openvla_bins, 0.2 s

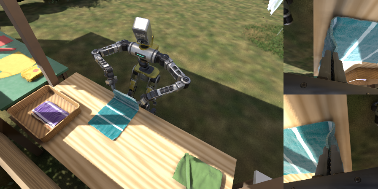R -266 -48 1369, 13 82 55, 52 -53 67, 3. L -26 72 1277, -59 35 73, -52 53 -67, 3. Base. Camera 1936, 6 -66 -75

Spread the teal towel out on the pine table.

130 128 131 130 129 127 9 129 128 132 131 129 127 9 128 128 128
